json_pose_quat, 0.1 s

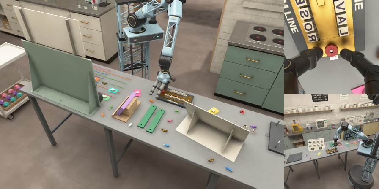R 683 28 56, 1 -2 -100, 51 -86 2, 32, tips 0 -29 175, 30 125 157, 0 27 178, -30 125 156. Base. Camera 1905 -543 1192, -71 23 -66, 31 95 -1
{"arm": {"position": [0.683, 0.028, 0.056], "rotation": [0.010, 0.964, 0.266, 0.003], "gripper": 0.032, "thumb": [0.000, -0.029, 0.175], "index": [0.030, 0.125, 0.157], "middle": [0.000, 0.027, 0.178], "ring": [-0.030, 0.125, 0.156]}, "base": [0.000, 0.000, 0.000]}

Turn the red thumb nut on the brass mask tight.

{"arm": {"position": [0.683, 0.028, 0.049], "rotation": [0.009, 0.965, 0.262, 0.004], "gripper": 0.033, "middle": [0.000, 0.027, 0.177]}}
